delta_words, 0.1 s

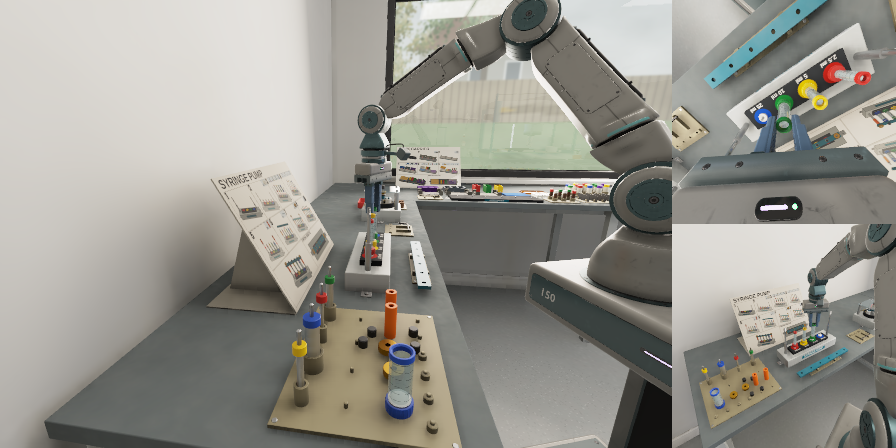R 98 185 837, 1 100 0, -61 0 -79, 21. Camera 338, 0 26 96, 100 1 0

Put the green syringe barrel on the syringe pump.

R down 2 tipaway 0 close 21
